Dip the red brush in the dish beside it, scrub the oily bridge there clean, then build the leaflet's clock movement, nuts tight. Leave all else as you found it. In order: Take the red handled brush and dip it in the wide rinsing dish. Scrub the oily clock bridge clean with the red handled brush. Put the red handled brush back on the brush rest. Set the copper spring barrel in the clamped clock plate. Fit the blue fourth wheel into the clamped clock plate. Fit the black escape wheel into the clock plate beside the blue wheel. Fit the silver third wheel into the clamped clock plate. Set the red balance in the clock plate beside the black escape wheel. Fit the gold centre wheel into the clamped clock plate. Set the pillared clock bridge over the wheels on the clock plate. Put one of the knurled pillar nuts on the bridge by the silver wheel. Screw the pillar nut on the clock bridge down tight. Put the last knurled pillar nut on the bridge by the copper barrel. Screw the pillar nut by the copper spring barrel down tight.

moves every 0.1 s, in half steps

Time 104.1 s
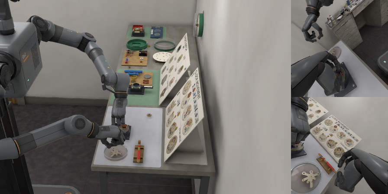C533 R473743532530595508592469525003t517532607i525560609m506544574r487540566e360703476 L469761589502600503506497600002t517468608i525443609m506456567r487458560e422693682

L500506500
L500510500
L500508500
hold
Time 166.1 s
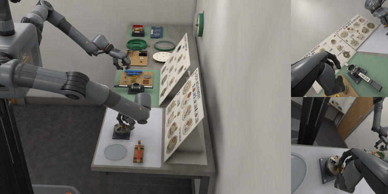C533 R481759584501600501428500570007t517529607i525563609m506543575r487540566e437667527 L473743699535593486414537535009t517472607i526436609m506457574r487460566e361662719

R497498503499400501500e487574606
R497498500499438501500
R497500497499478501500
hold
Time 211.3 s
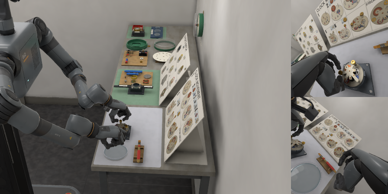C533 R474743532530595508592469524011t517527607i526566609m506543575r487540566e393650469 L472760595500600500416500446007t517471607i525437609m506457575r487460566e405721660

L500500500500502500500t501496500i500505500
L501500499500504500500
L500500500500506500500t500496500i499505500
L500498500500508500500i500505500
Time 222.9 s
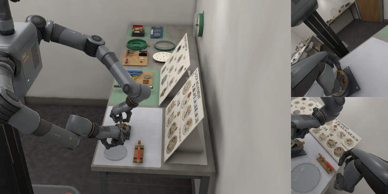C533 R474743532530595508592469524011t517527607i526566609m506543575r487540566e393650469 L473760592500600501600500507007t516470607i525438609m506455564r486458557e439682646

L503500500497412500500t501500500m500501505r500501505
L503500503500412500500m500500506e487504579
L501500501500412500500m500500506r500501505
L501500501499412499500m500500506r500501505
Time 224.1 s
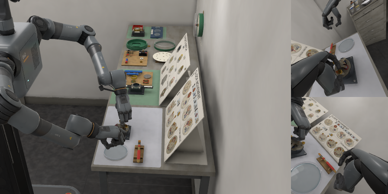C533 R474743532530595508592469524011t517527607i526566609m506543575r487540566e393650469 L474760594498600501457499590007t517470607i525437609m506456575r487460567e421686689

L494500500500416497500e440582505
L496498501499412496500
L497498503500410497500
L497500500500412497500
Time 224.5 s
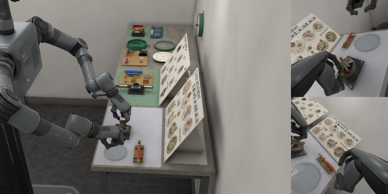C533 R473743532530595508592469524011t517527607i526566609m506543575r487540566e393649469 L473760595499600499411499545007t517470607i525437609m506456575r487460567e410703687

L496500498502412496500e479564444
L494500500503412497500
L496498498501412499500
L496498498501412499500
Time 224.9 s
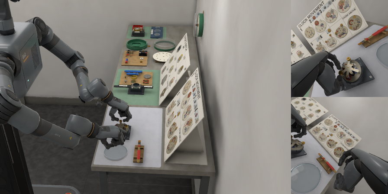C533 R474743532530595508592469524011t517527607i526566609m506543575r487540566e393650469 L473760595500600498402499480007t517470607i525437609m506456575r487460567e406716674

L495498497503412500500e501534408
L493500498503438500500
L496500498503474500500
L497500500503494500500
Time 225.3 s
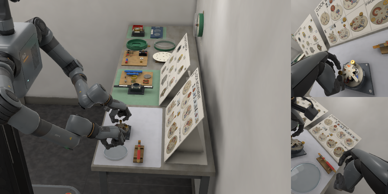C533 R474743532530595508592469524011t517527607i526566609m506543575r487540566e393649469 L472760595500600499416499446007t517470607i525437609m506456575r487460567e406721661

hold
Li500501500
L500500497500502500500t500496500i499505500
L501500499500504500500
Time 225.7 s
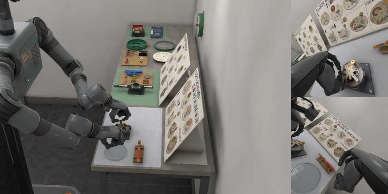C533 R474743532530595508592469524011t517527607i526566609m506543575r487540566e393650469 L472760595500600500415500447004t517468607i525440609m506456575r487460567e406721660

L500500500500506500500i499505500
L499498501500508500500t500498501i499505500
L500500503500516500500t501501500i500502499
L500500500500524500500t501497498i500505497m500500497r500500498
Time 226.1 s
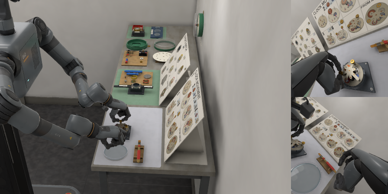C533 R474743532530595508592469524011t517527607i526566609m506543575r487540566e393650469 L472760595500600500411500455001t517467608i525442609m506456575r487460567e406720662

L500500500500544500500t501493496i499507495r500500497
L503502500500570500500m500500497e505470571
L503502500500584500500t501492497i499509495m500500497r500500497
L503502500500588500500m500500497r500500497
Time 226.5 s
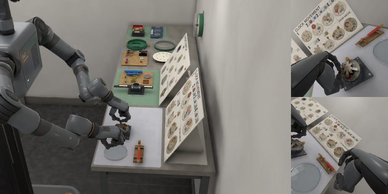C533 R474743532530595508592469524011t517527607i526566609m506543575r487540566e393650469 L473760595500600500400500506000t517466607i525443609m506456571r487460563e407714675

L503502500499588501500m500500497e513442572
L503502500499588501500m500500497r500500497
L503502500500588500500m500500497
L501502499501590501500
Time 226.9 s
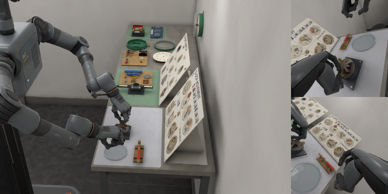C533 R474743532530595508592469524011t517527607i526566609m506543575r487540566e393650469 L474760594500600500425500566000t516466607i525443609m506456567r487460559e411701688

L500504500501588501500m500500497r500499498
L500504500499586501500
L501504501499582501500
L501502501501580501500m500499498r500499499
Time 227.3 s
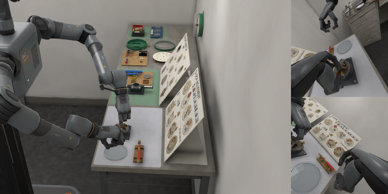C533 R473743532530595508592469524011t517527607i526566609m506543575r487540566e393650469 L474760593500600500479500598000t516465607i525443609m506456564r487459558e423684689

L501502501501582501500
L500502500500586500500
L499500499499588501500
L499500499500590503500
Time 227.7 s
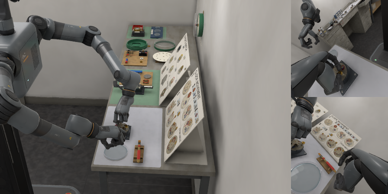C533 R473743532530595508592469524011t517527607i526566609m506543575r487540566e393650469 L474760593500600500542500591000t516465607i525443609m506455563r487458557e431682678

L499500499501590501500
L497500500500590500500e532498415
L497500500500590500500
L499500501501588501500
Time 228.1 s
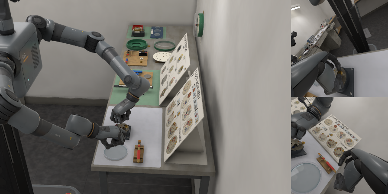C533 R474743532530595508592469524011t517527607i526566609m506543575r487540566e393649469 L473760592500600499589500545000t516465607i525443609m506455563r487458557e437683660

L499498501501588501500
L499498501500588500500e510488427
L497498503501588499500
L497498503501588499500
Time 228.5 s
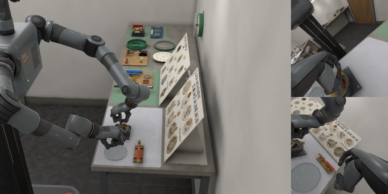C533 R474743532530595508592469524011t517527607i526566609m506543575r487540566e393650469 L472760592500600500598500480000t516465607i525443609m506455563r487458557e440681645

L498498504500588500500
L498500504500588500500e503486476
L498500504500570500500
L500500503500536500500
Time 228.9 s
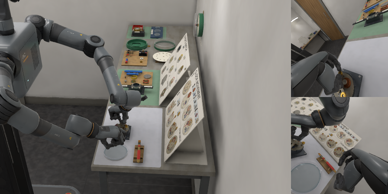C533 R473743532530595508592469524011t517527607i526566609m506543575r487540566e393650469 L471760593500600500572500431000t516466607i525443609m506455563r487458557e440679639

hold
hold
L501500501500494500500t503494497i500507496r500499499
L500500500500488500500t501498499i500503499
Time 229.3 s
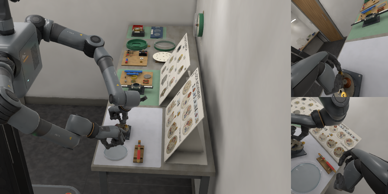C533 R473743532530595508592469524011t517527607i526566609m506543575r487540566e393650469 L471760593500600500572500431000t516466607i525443609m506455563r486457557e440679639

L500500500500480500500t500501500i500499500r500501500
L501500499500468500500r500501501
L501500499500446500500t500502500i500498500
L503500497500428500500t500503500i500497500e498508515
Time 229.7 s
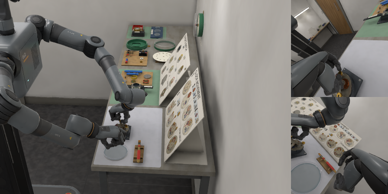C533 R474743532530595508592469524011t517527607i526566609m506543575r487540566e393650469 L472760592500600500590500457002t516467607i525441609m506455563r487458557e440680640

L503500497499420501500t500504500i500496500
L503500497497418500500
L503502500500418500500i500498500m500501503r500501503e497504554
L503500500500420500500t501500501m500500506r500501505
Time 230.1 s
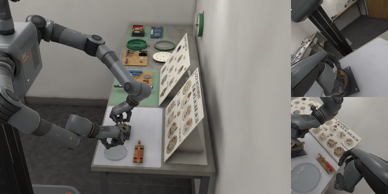C533 R474743532530595508592469524011t517527607i526566609m506543575r487540566e393649469 L473760592500600501599500517007t516470607i525438609m506456565r487459559e439682648

L503500500497420500500m500499507r500501505
L503500503497418500500t501500500m500500506r500501505
L503500503500418500500t501500500m500500505r500501504e481500581
L503500503500418500500m500501504r500500503
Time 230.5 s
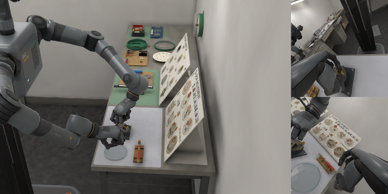C533 R474743532530595508592469524011t517527607i526566609m506543575r487540566e393650469 L474760592500600501570499571007t517470608i525437609m506456572r487460565e436683664

L501500504499418499500r500500502
L501500504499418499500m500500502
L500500503499420499500m500500501e471486566
L498502504499420499500
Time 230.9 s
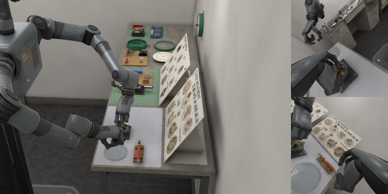C533 R474743532530595508592469524011t517527607i526566609m506543575r487540566e393649469 L474760593500600501516499599007t517470608i525437609m506456575r487460566e430682680

L500502506499420499500
L497502503500422500500e461522543
L496500501499422499500
L497500503499418499500e443570524
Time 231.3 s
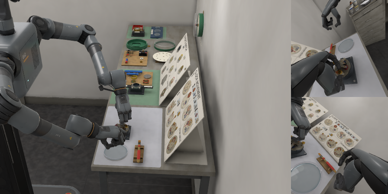C533 R474743532530595508592469524011t517527607i526566609m506543575r487540566e393650469 L474760594499600500458500591007t517470608i525437609m506456575r487460566e422685689

L499500501500418497500
L497502503500418497500
L499500501500418497500
L499500501500418497500
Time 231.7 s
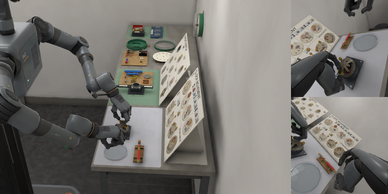C533 R474743532530595508592469524011t517527607i526566609m506543575r487540566e393650469 L474760595499600499413500550007t517470608i525437609m506456575r487460566e411701688

L496500501501418499500
L496500501501416499500
L496500501503416497500e492548432
L494500500504418499500
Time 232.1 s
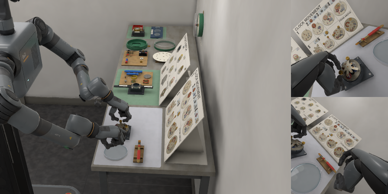C533 R474743532530595508592469524011t517527607i526566609m506543575r487540566e393649469 L473760595500600499401500490007t517470608i525437609m506456575r487460566e407714676

L496500498503418500500
L496498498503422500500
L496498498503448500500
L496500498
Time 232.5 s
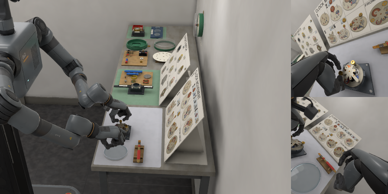C533 R474743532530595508592469524011t517527607i526566609m506543575r487540566e393649469 L472760595500600499415499447007t517470608i525437609m506456575r487460566e406721661

hold
hold
L500500500500502500500t500498500i500503500
L500500500500504500500t500495500i499506500
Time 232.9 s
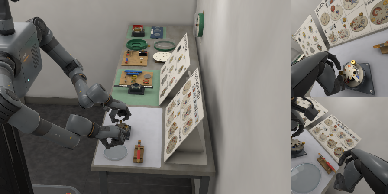C533 R474743532530595508592469524011t517527607i526566609m506543575r487540566e393649469 L472760595500600499415500447005t517469608i525439609m506456575r487460566e406721660

L500500500500506500500
L500500500500510500500i499506499
L500500500500518500500t500502500i500502499e506490522
L500500500500528500500t501497497i500506496m500500499r500500499
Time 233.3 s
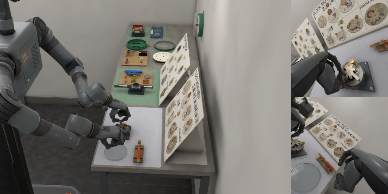C533 R474743532530595508592469524011t517527607i526566609m506543575r487540566e393649469 L472760595500600500410500457001t517467608i525442610m506456575r487460566e406720663

L501500501500550500500t501491495i499510494m500500497r500500497
L501500501500570500500t502488494i499512493
L501500501500580500500i499512493m500500497r500500497e507458577
L503500500500582500500t502487494i499513492m500500497r500500497
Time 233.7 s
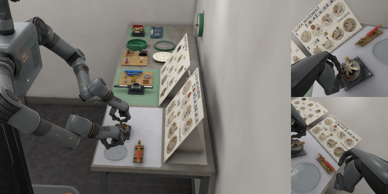C533 R474743532530595508592469524011t517527607i526566609m506543575r487540566e393649469 L473760595500600500400500507000t517466607i525443609m506456571r487460563e407714676

L503502500500582500500m500500497r500500497
L503502500500582500500m500500497r500500497
L503502500501582501500i499514492m500500497r500500497
L503502500500582503500e539424535
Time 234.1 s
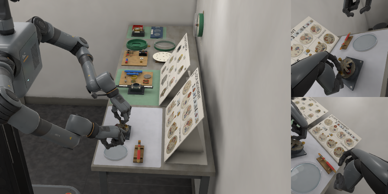C533 R474743532530595508592469524011t517527607i526566609m506543575r487540566e393649469 L474760594500600500423500564000t516466607i525443609m506456567r487460559e411702688

L500502500499582501500m500500497r500499498
L500502500500582500500
L501502501500580500500
L501504501501580501500t504488494m500499498r500499499
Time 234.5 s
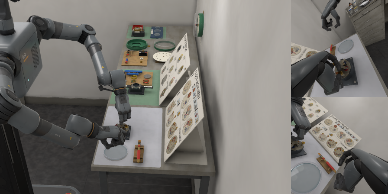C533 R474743532530595508592469524011t517527607i526566609m506543575r487540566e393649469 L474760593500600500473500596000t516465607i525443609m506456565r487459558e422685689

L501502501501580501500
L500502500501582501500
L499502499499582501500
L499500499499584501500
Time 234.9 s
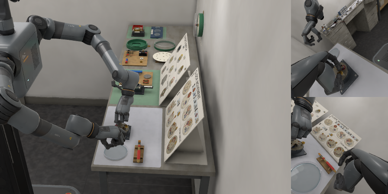C533 R474743532530595508592469524011t517527607i526566609m506543575r487540566e393649469 L474760592500600500533500594000t517465607i525443609m506455563r487458557e430681680

L497500500500584500500
L497500500500584500500
L497500500501582501500
L499500501501582501500e523494418
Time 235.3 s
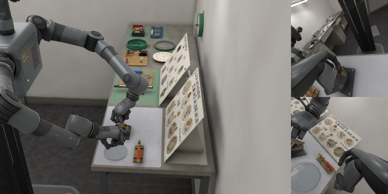C533 R474743532530595508592469524011t517527607i526566609m506543575r487540566e393649469 L473760592500600499582501557000t518466607i525443610m506455563r487458557e436683664

L499500501501582499500
L497500503501582499500
L497500503500582500500
L498500504500582500500e506488441
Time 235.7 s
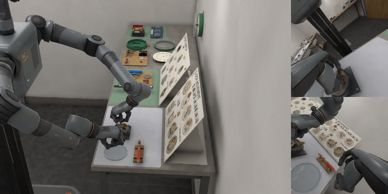C533 R474743532530595508592469524011t517527607i526566609m506543575r487540566e393649469 L472760592500600499600500499000t518466607i525443610m506455563r487458557e439682648

L498500504501582499500
L498500504501582499500
L498500504500580500500
L498500504500578500500e502486487
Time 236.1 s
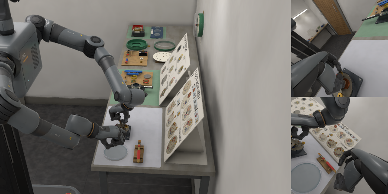C533 R473743532530595508592469524011t517527607i526566609m506543575r487540566e393650469 L471760592500600500581500442000t519466607i525443610m506455563r487458557e440680640

L498500504500552500500
hold
hold
L500500500500496500500t499489495i499511493r500499499
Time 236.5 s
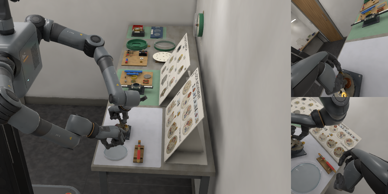C533 R474743532530595508592469524011t517527607i526566609m506543575r487540566e393649469 L471760593500600500572500430001t519466608i525443610m506455563r487458557e440679639

L500500500500490500500t500496498i500504497r500499500
L500500500500482500500t500501500i500499500r500501500
L501500499500470500500r500501501
L501500499500450500500t500502500i500498500
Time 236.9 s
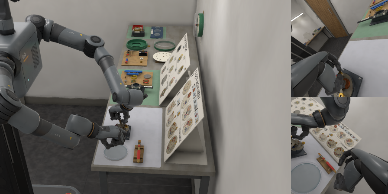C533 R474743532530595508592469524011t517527607i526566609m506543575r487540566e393649469 L472760593500600500583500445002t519467607i525442609m506455563r487458557e440679639

L503502497500432500500t500503500i500497500
L503502497500422500500t500505500i500495500e500506524
L503500497499422499500t500502500
L503500500497422500500i500497500m500501503r500501502
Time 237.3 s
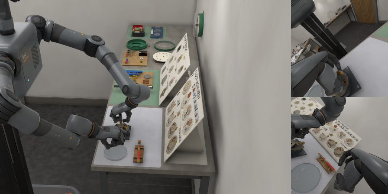C533 R474743532530595508592469524011t517527607i526566609m506543575r487540566e393649469 L472760592500600500600500499008t519471607i525438609m506455564r487458557e439681645

L503500500497422500500t499500500m500501507r500501505
L504500502500422500500t499500500m500502507r500501505e492504566
L503500503500422500500t499500500m500500507r500501506
L503500503499422501500m500500505r500500505
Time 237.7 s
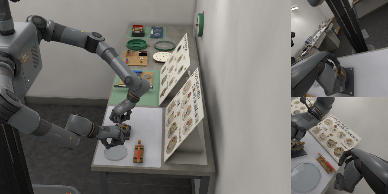C533 R474743532530595508592469524011t517527607i526566609m506543575r487540566e393650469 L473760592500600501583500555007t518471607i525437609m506457572r487460564e438683659

L501500501497422500500e479498578
L503500503499422499500
L501500504500422500500
L501502504500422500500
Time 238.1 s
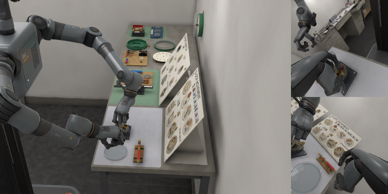C533 R474743532530595508592469524011t517527607i526566609m506543575r487540566e393649469 L474760593500600501538500592007t518471607i525437609m506456574r487460566e432682675

L500500503499428499500
L499500501497454500500m500500501
L497500500
hold
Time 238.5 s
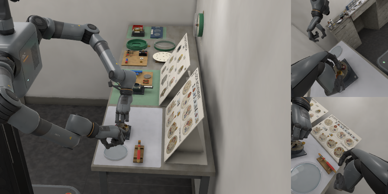C533 R473743532530595508592469524011t517527607i526566609m506543575r487540566e393649469 L474760593500600499511501599007t518471607i525437609m506457575r487460566e428681683

hold
hold
hold
L499500501501502499500t499496500i499506499
